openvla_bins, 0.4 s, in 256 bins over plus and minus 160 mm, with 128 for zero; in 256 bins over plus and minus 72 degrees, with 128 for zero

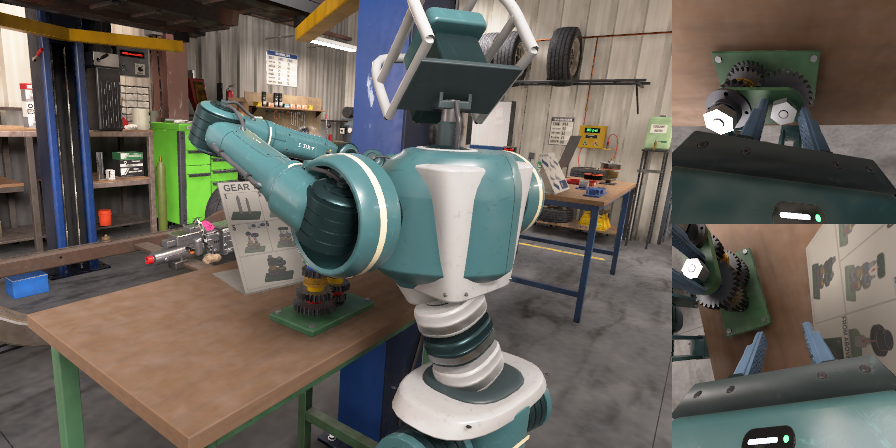R 8 12 1247, -44 87 -22, -72 -19 67, 51. L 3 51 1081, -4 97 22, 79 -10 60, 42. Base. Camera 1305, 4 -97 -22

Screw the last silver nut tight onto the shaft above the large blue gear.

128 128 128 128 128 128 119 127 127 128 132 51 111 98 128 128 128
